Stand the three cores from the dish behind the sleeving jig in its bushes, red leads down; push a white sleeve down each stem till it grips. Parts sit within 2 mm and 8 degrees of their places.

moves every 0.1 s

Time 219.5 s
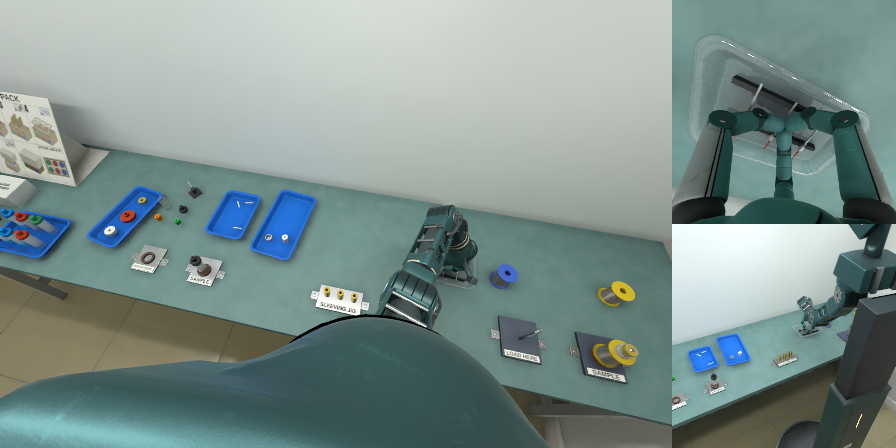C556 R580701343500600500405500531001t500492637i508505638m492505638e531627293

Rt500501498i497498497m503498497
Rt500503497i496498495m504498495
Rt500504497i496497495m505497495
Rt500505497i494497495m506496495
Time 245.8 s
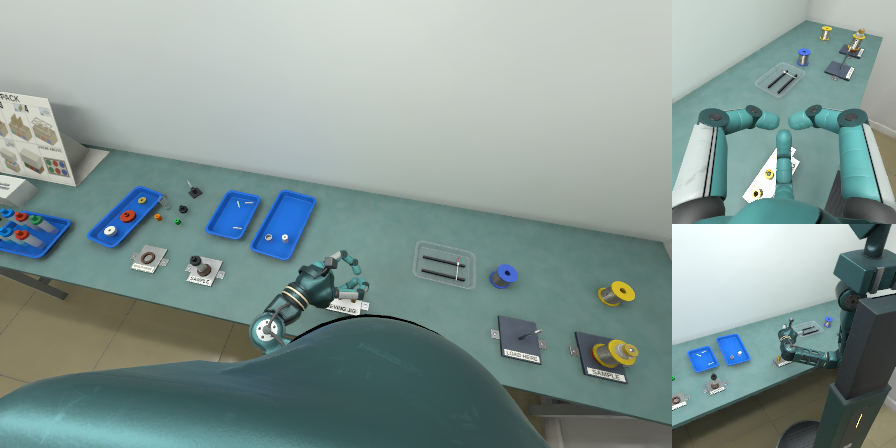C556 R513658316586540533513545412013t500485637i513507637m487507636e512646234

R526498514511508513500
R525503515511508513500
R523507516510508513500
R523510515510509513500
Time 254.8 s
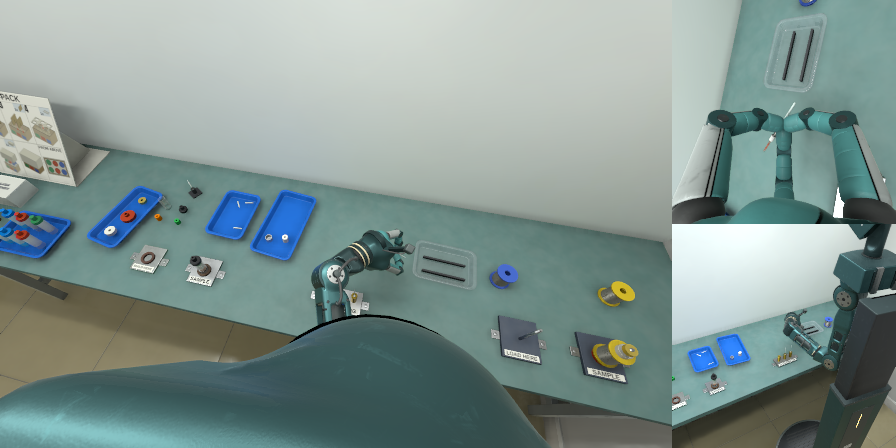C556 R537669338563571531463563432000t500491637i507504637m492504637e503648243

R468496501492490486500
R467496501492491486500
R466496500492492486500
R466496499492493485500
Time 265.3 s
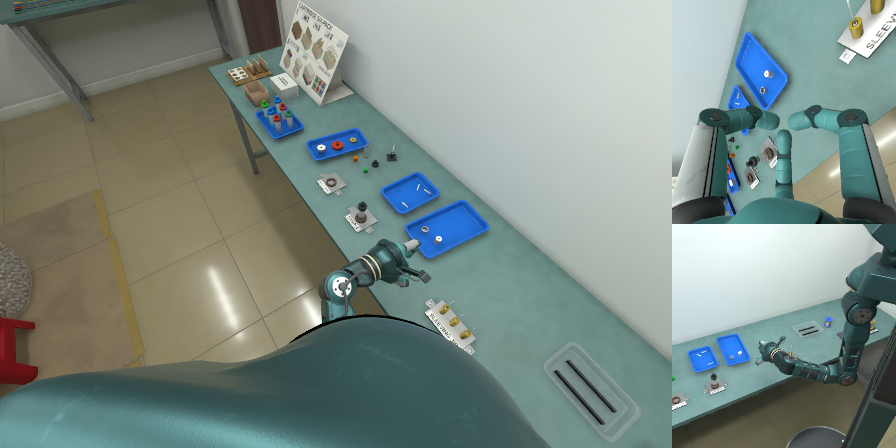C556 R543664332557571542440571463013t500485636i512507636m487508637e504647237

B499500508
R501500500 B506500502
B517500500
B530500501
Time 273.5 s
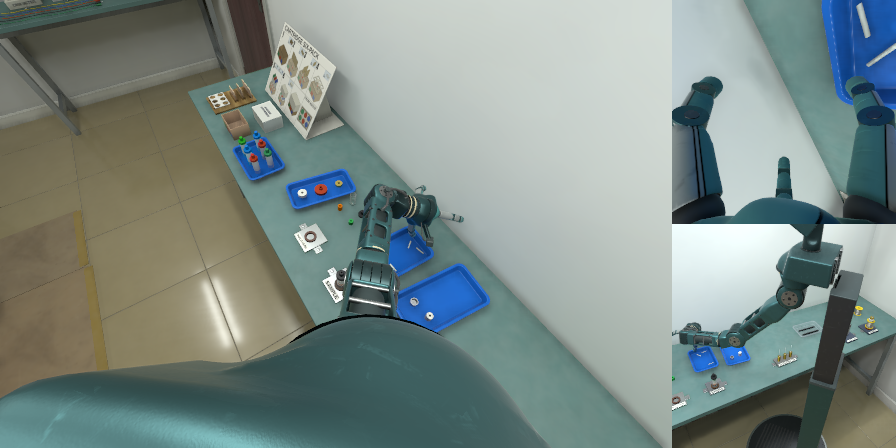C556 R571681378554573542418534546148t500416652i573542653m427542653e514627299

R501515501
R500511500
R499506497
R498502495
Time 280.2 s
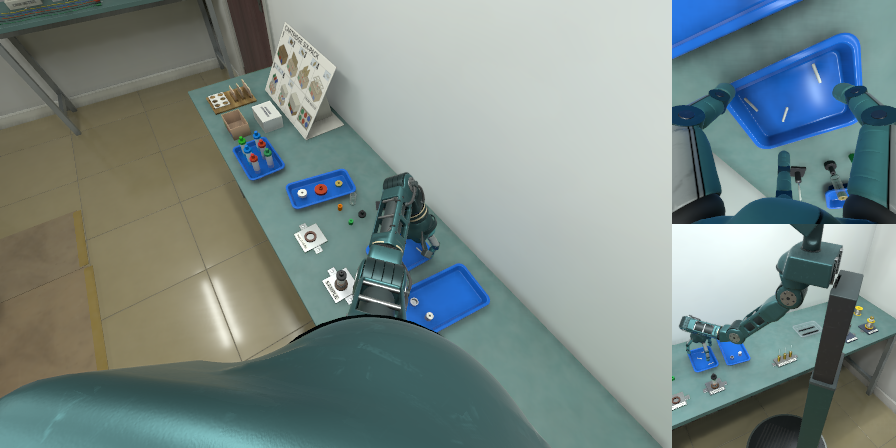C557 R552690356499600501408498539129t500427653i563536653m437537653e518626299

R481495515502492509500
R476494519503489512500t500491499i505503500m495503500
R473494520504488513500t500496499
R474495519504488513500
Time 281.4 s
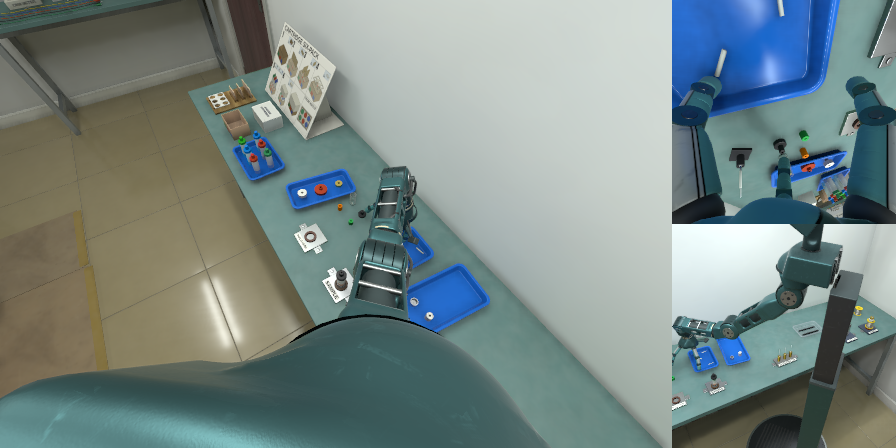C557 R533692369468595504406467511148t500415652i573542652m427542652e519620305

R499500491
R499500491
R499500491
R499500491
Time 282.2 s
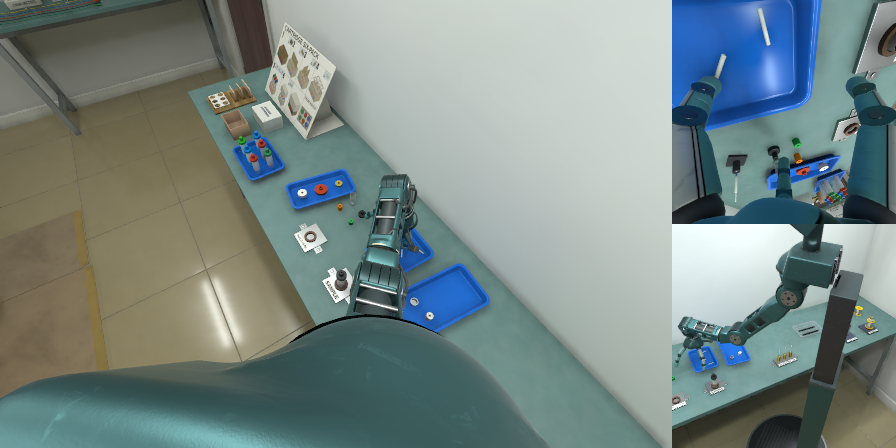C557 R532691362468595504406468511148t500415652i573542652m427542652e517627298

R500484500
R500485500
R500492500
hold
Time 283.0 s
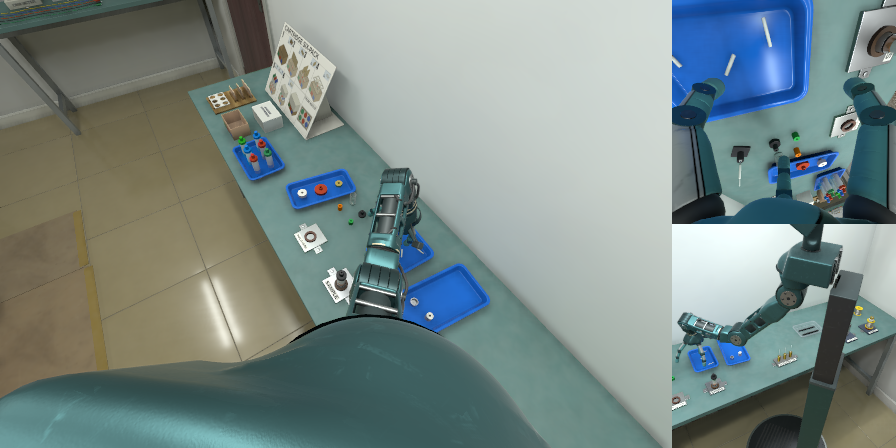C557 R534686361472596503405472512142t500421652i569540653m431540653e517628297

R524506488498501486500t500510500i490494499m510494499
R525507487498501484500t500507501i491495500m510494500
R524506488498501485500t500505500i490494500m510494500
R519505491499501489500t500504500i489494500m511494500
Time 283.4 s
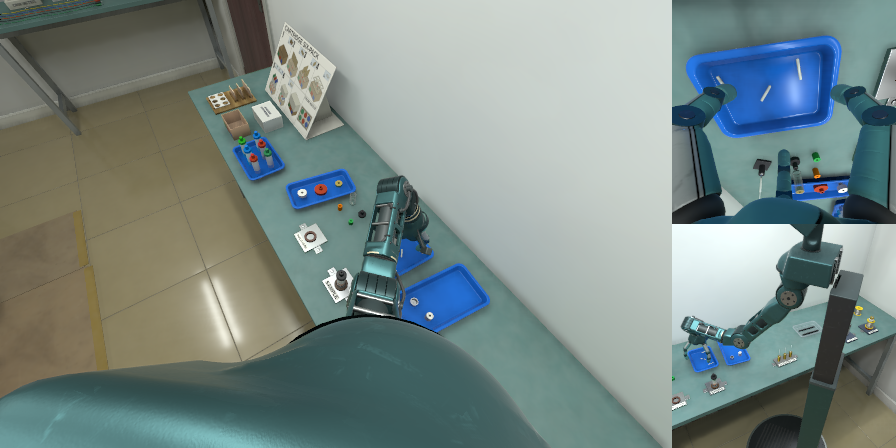C556 R545689356493600501401493514116t500432653i557533653m444533653e516631294

R513504494499501493500t500505500i490494500m510494500
R506502497499501496500t500507500i490494500m510494500
Rt500509500i490494500m510494500
Rt500509500i490494499m510494498
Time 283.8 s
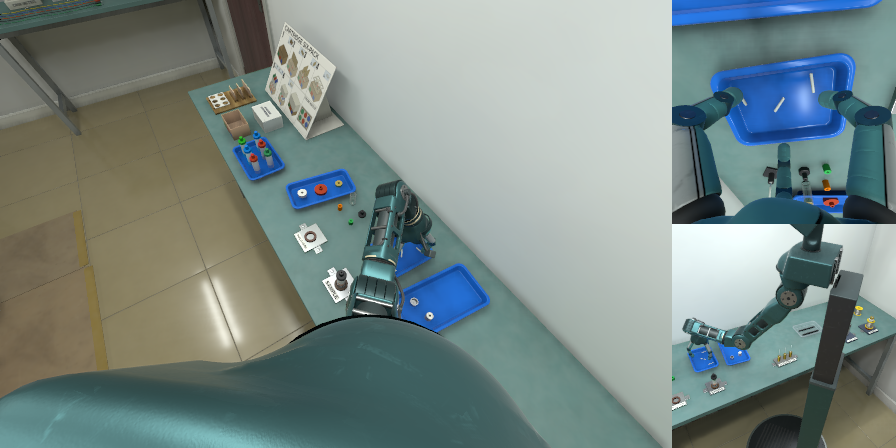C557 R549690354500600500401500515091t500440653i545526653m456525653e515631293

Rt500509500i490494494m510494493
Rt500509500i490494489m510494489
Rt500509500i489494486m511494487
Rt500512493i490494489m510494490
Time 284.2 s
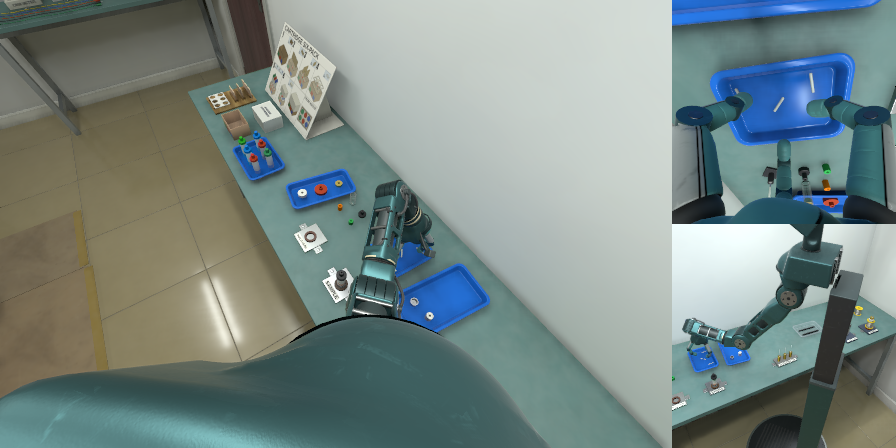C557 R549690354500600500401500515066t500450653i533519645m468519644e515631293

Rt500512489i491495494m509495494
Rt500511487i491495498m508495498
Rt500512490i490494500m510494500
Rt500510494i490494500m510494500
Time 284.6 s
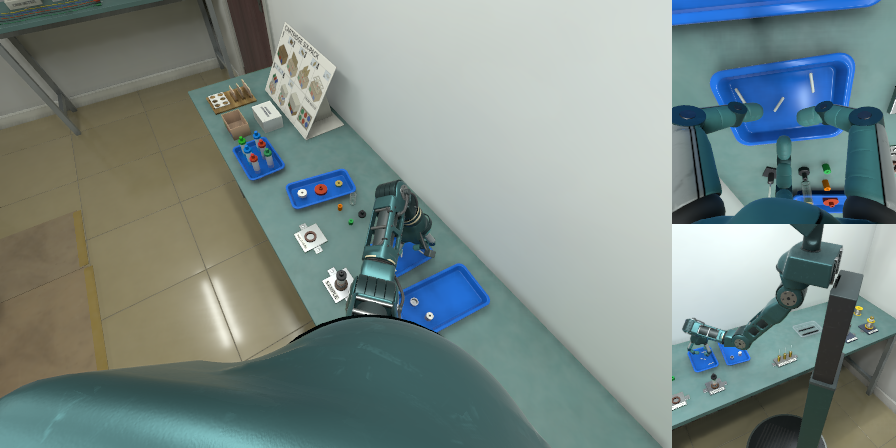C557 R549690354500600500401500515036t500467639i520512637m480511637e515631293

Rt500508497i495497500m505497500
Rt500505499i496498499m504498499
Rt500504500i498499500m502499500
Rt500506500
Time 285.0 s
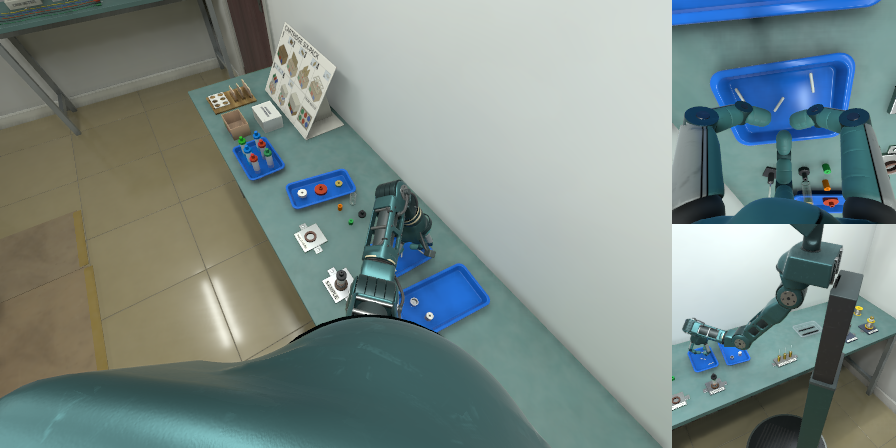C557 R549690354500600500401500515020t500476636i514508636m487508636e515631293

Rt500506500
Rt500506500
Rt500505500
Rt500501499i498499498m502499498
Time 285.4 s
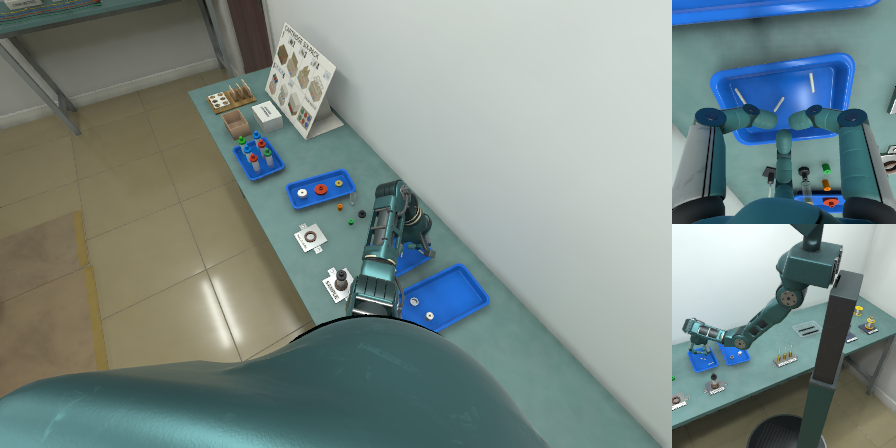C557 R549690354500600500401500515014t500483636i513507637m487507637e515631293

Rt500501500i499500500m500500499
Rt500501500i501500500m499500500
Rt500502501i501500501
hold
Rt500501500
hold
R500502500
R500508501
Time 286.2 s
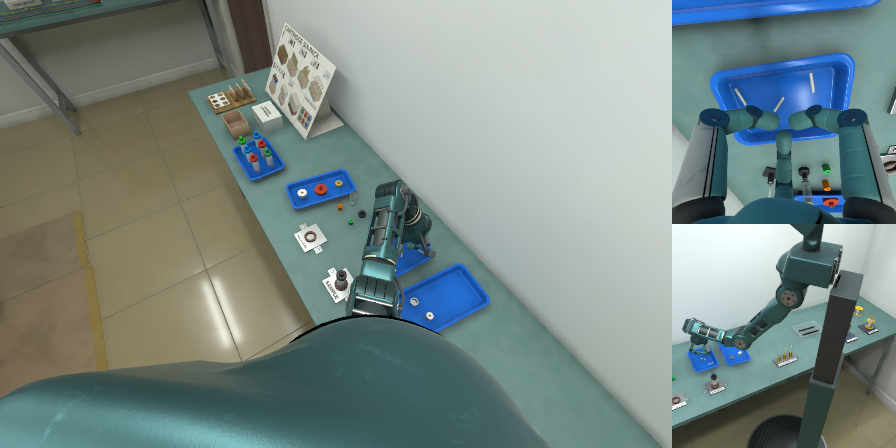C557 R549690354500600500401500515013t500485637i513507637m487507636e515631293

R501515502500501500500
R501521503500502500500
R500523502500502500500
R500519501
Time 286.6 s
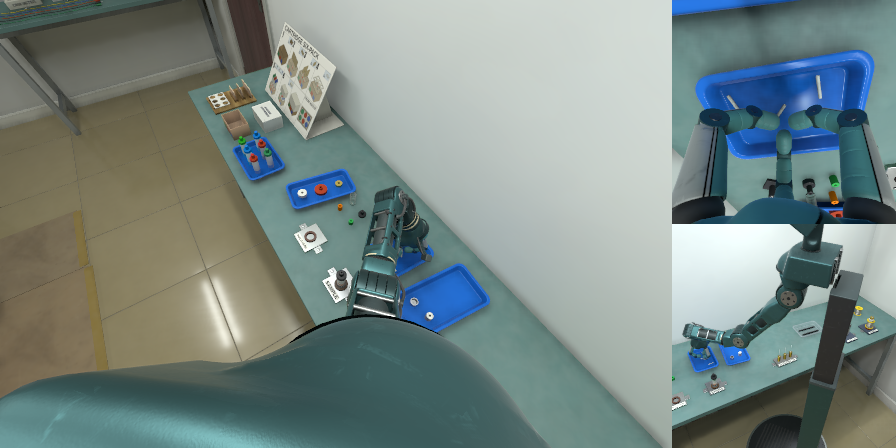C557 R549699355500600499401500517013t500485636i513507637m487507636e516630295

R500515501
R500511500
R500507499
hold
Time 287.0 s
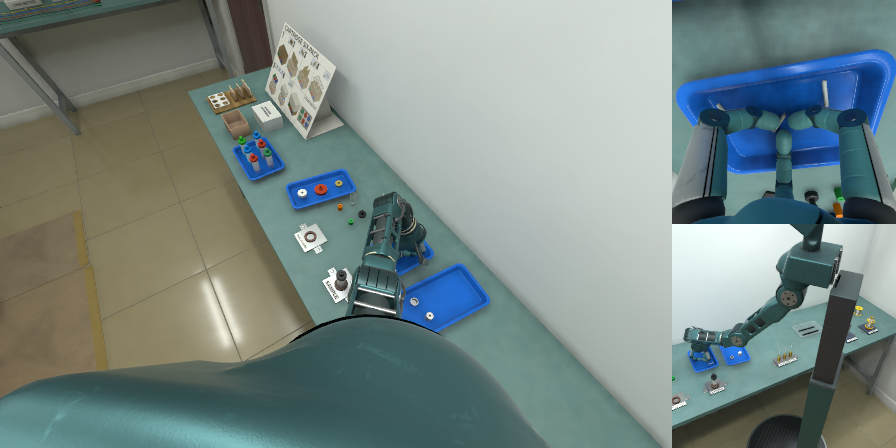C557 R549704355500600500401500517013t500485636i513507637m487507636e516629297

hold
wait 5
Rt500504500i496498500m503498500
Rt500505500i495497500m504498500
Rt500505500m504498500
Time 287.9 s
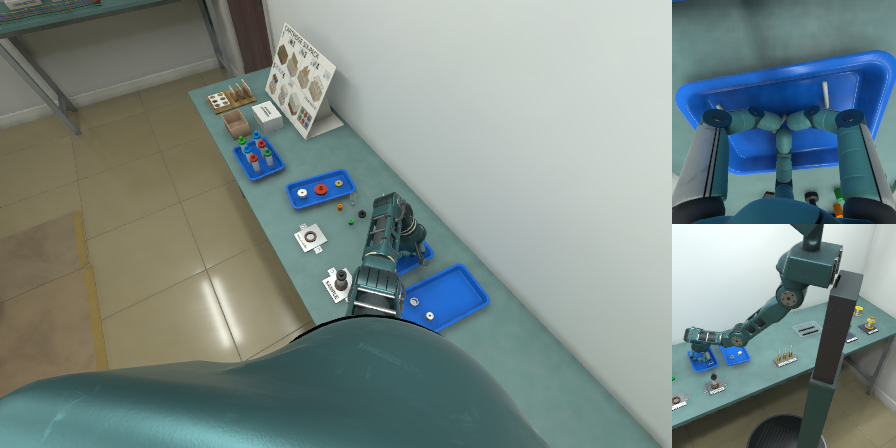C557 R549704355500600500401500517010t500487636i511507637m488507636e516629296

Rt500505500i495497499m504498500
Rt500499500i495497499m505497500
hold
Rt500502499i498499498m502499498
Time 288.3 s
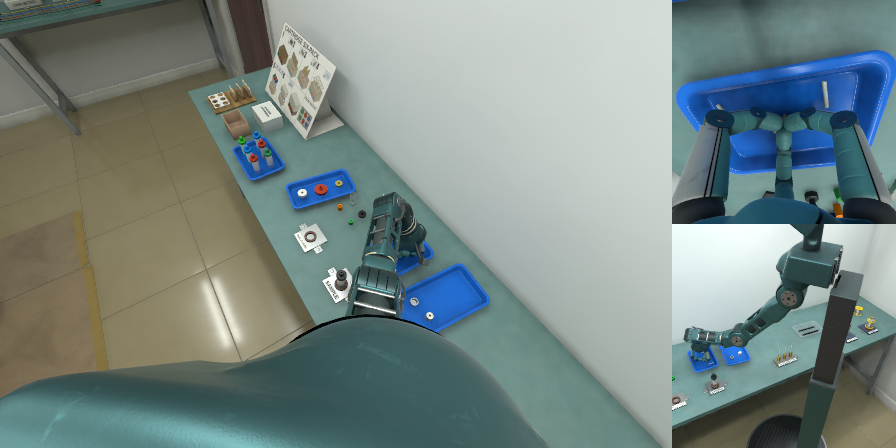C556 R549704355500600500401500517002t500488637i507504638m492504638e516629297

Rt500505498i496498496m503498496
Rt500506497i495497495m504498495
hold
hold
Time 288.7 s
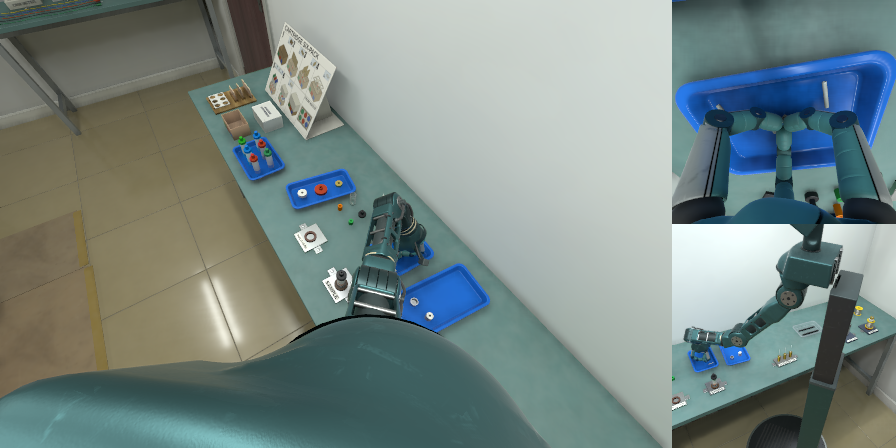C557 R549704355500600500401500517002t500489637i507504637m492505637e516629296

R500497500
R500492500
R500486500
R500480499
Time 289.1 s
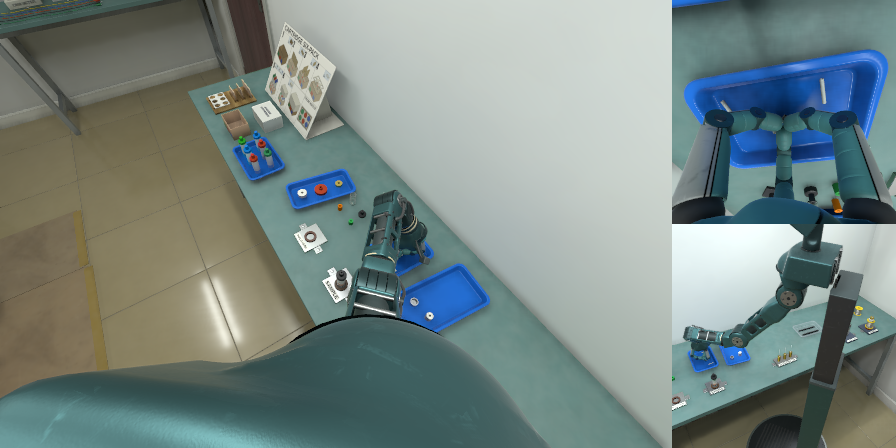C557 R549700355500600500401500517002t500489637i507504637m492505637e516629295

R502474496500497497500
R504471492500493494500
R505475487500490492500
R506481484500487490500
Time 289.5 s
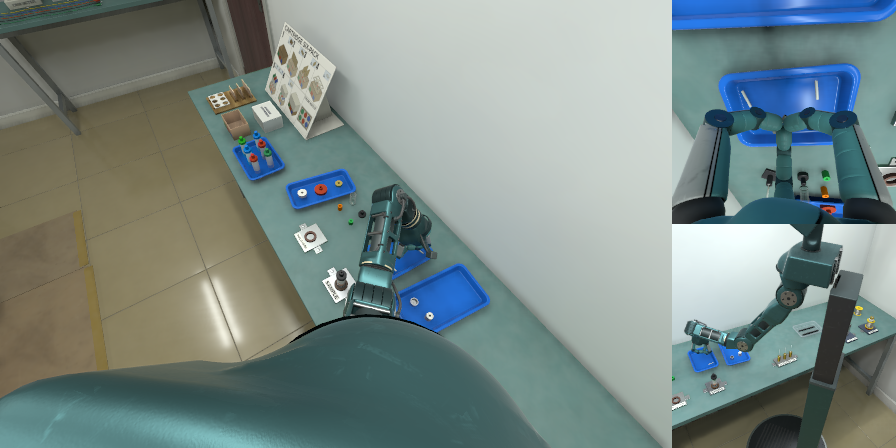C557 R551689352507600501401507508002t500489637i507504637m492505637e514634289

R507484483500486489500
R507485482500486488500
R507486482500486488500
R507487482500487489500
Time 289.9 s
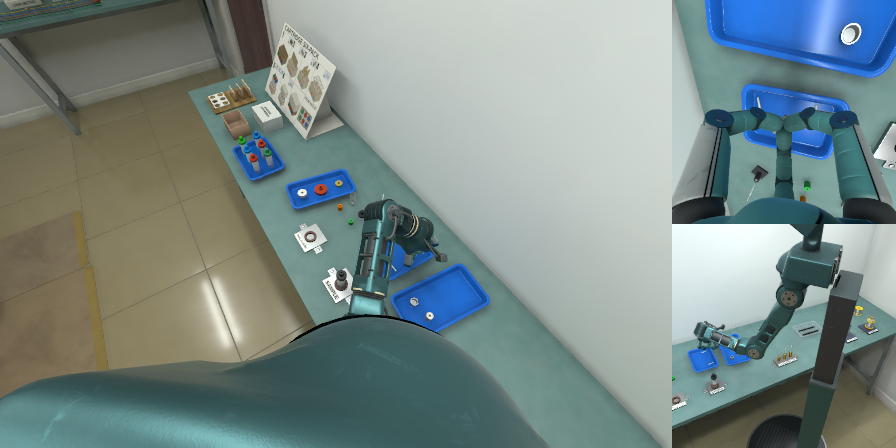C557 R554682344524597504404524487002t500489637i507504637m492505637e510641276

R507487482500487489500
R507487482500486488500
R506488481500486488500
R506488481500487489500
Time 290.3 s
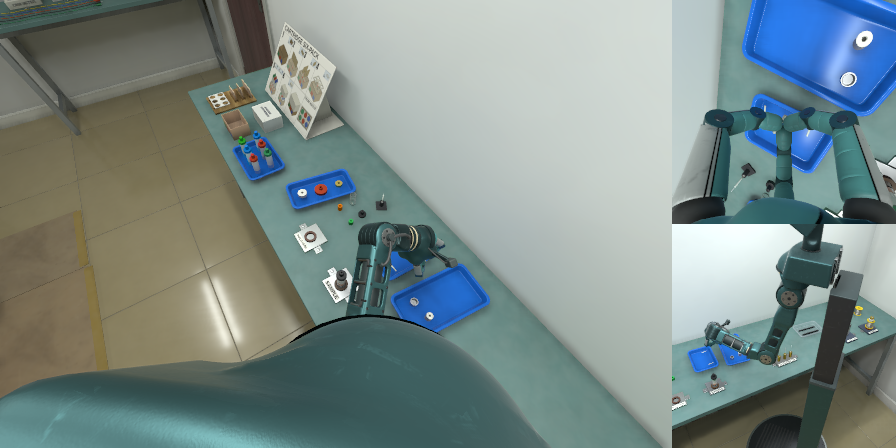C557 R558676337539592511414540468002t500489637i507504637m492505637e507646262

R506487480501487489500
R506487481501486488500
R505488481500486488500
R505487480500487488500
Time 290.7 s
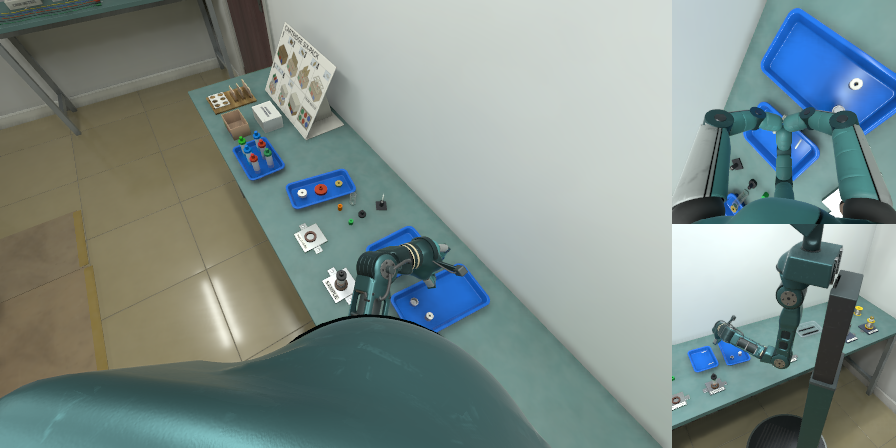C556 R561670329551584521431554452002t500489637i507504637m492505637e504648246

R505487481500488489500
R504489483500488489500
R503492487500491492500
R502494491500494495500
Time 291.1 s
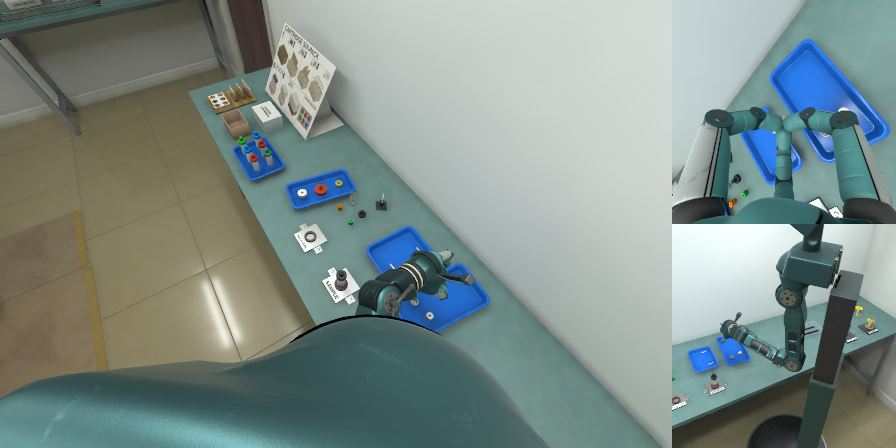C556 R562666322558576529447563443002t500489637i507504637m492505637e499647233

R501497496500497497500
hold
hold
R500500500
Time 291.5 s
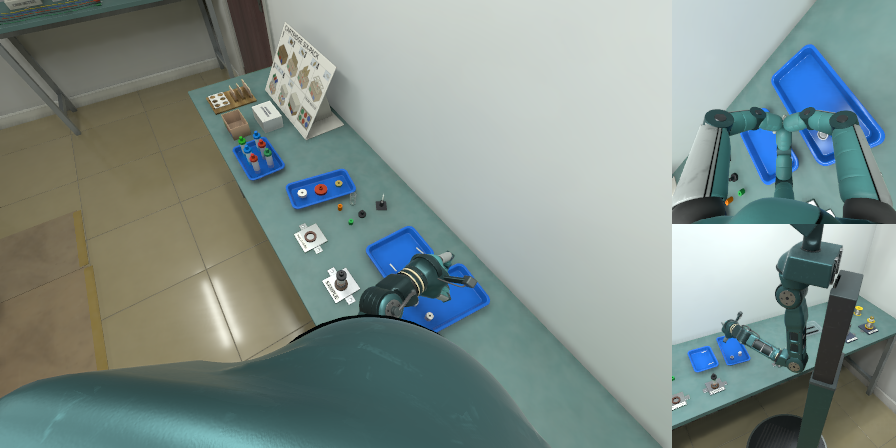C557 R563664320560574532451564441002t500489637i507504637m492505637e498646231

hold
B492500496
B479500490
B464501483
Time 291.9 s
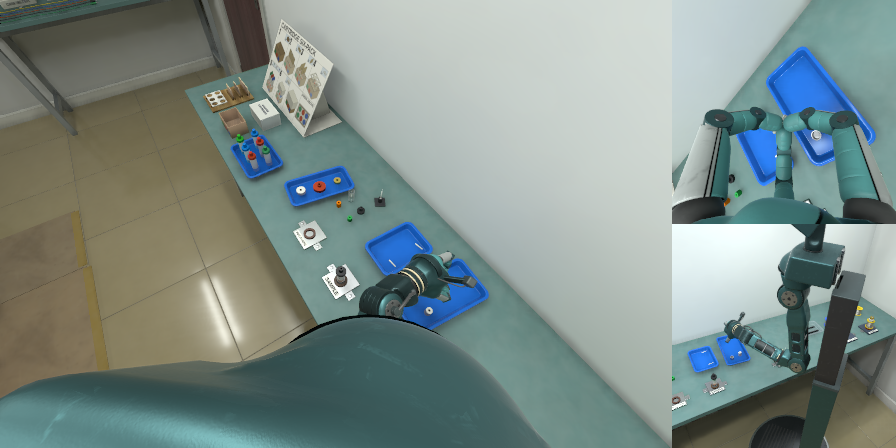C557 R562665319560574531451564441002t500489637i507504637m492505637e498646230

B453501477
B445501474
B442502472
R500500500 B442502471
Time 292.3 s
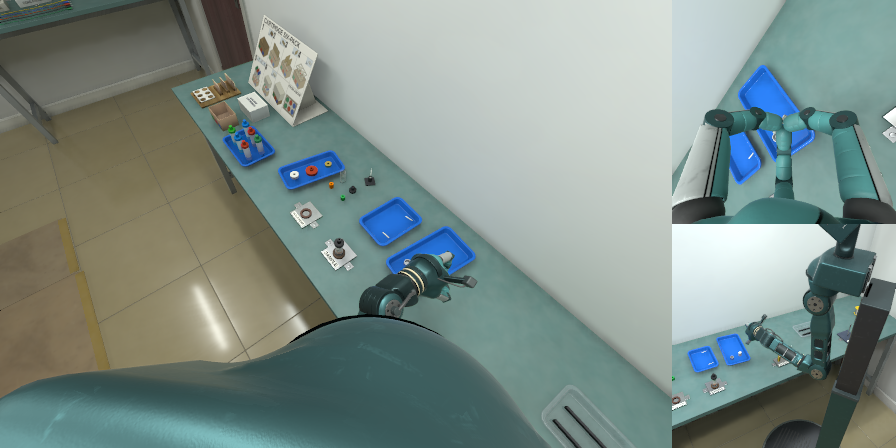C556 R563664321560574532451565441002t500489637i507504637m492505637e499646235

B447501475
B455501480
B467501484
R500501503 B481500491
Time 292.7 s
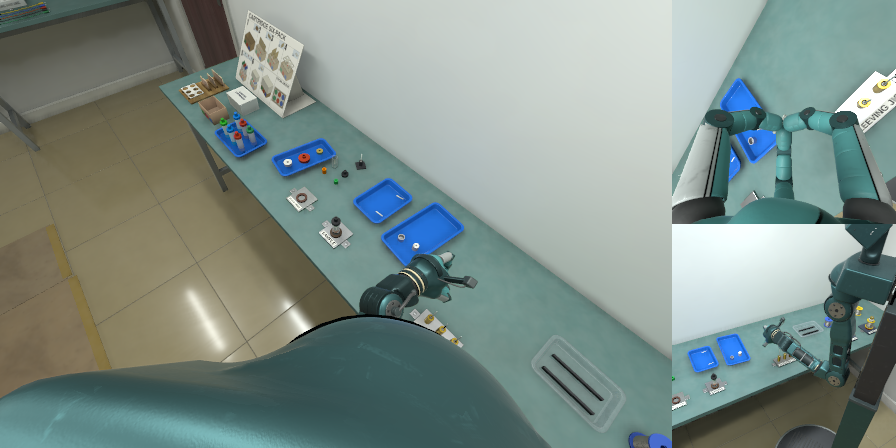C556 R563664321560574532452565441002t500489637i507504637m492505637e499646233

hold
hold
hold
hold
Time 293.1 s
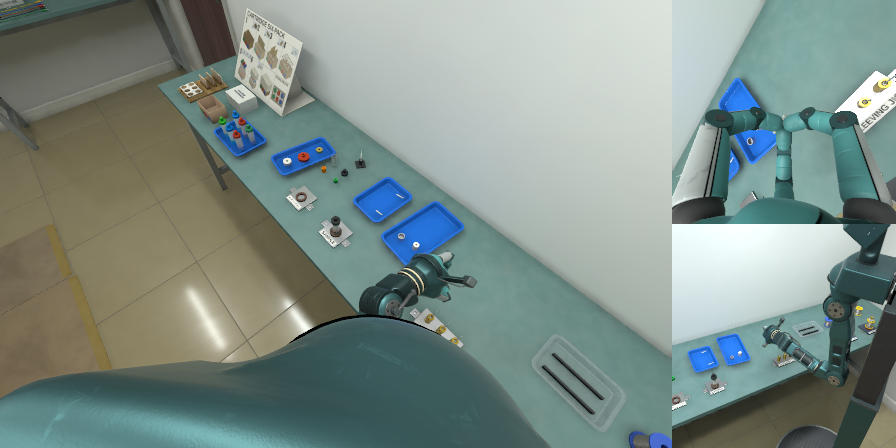C557 R563665320560574531451564441002t500489637i507504637m492505637e498646229

hold
hold
hold
hold
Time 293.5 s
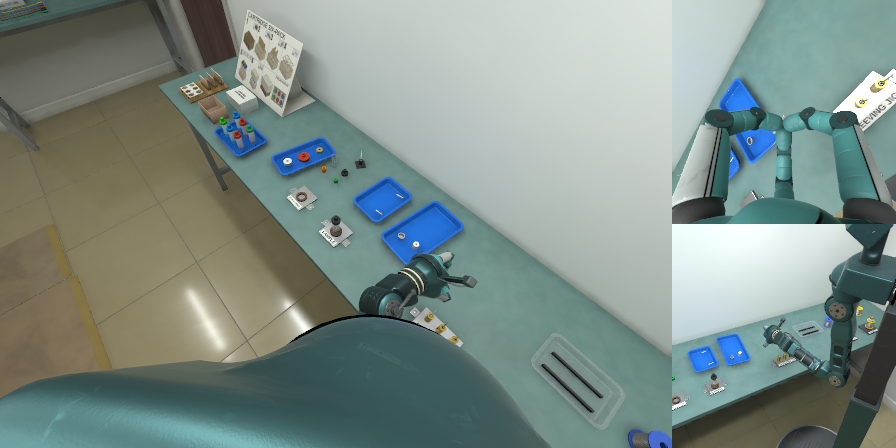C556 R563664320560574532451565441002t500489637i507504637m492505637e498646231

R500501501501502503500
R498500499503504506500
R496499498506506509500
R496499497507508512500
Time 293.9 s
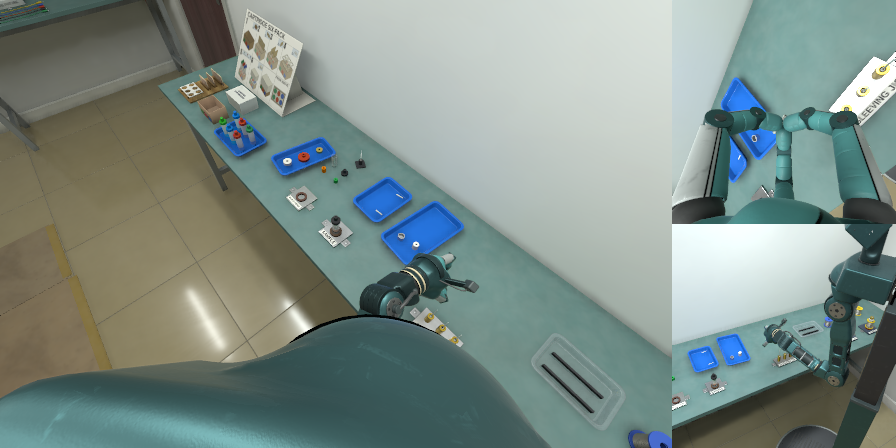C556 R561664320554578532441562449002t500489637i507504637m492505637e499646232

R496499498507509514500
R495499499507510514500
R495499499508510514500
R495499498508509514500
